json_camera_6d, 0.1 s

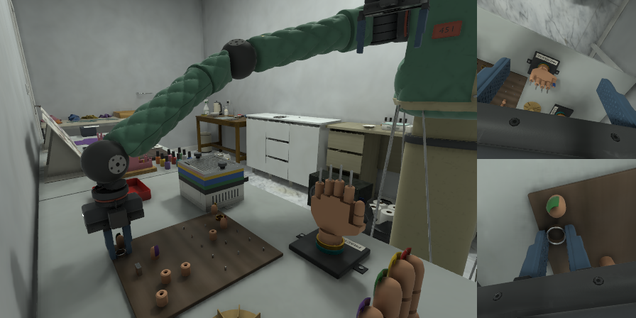R -267 206 569, 2 96 27, 79 -18 58, 23. L 353 -270 598, 2 96 27, 75 16 -64, 110. Base. Camera 1167, -2 -96 -27
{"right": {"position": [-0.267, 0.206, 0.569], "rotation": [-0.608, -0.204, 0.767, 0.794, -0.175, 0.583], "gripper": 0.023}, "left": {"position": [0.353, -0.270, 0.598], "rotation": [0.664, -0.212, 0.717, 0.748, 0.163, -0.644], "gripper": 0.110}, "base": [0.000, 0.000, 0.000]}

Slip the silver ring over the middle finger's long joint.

{"right": {"position": [-0.266, 0.199, 0.567], "rotation": [-0.608, -0.204, 0.767, 0.794, -0.175, 0.582], "gripper": 0.000}, "left": {"position": [0.353, -0.270, 0.598], "rotation": [0.664, -0.213, 0.717, 0.747, 0.162, -0.644], "gripper": 0.110}, "base": [0.000, 0.000, 0.000]}
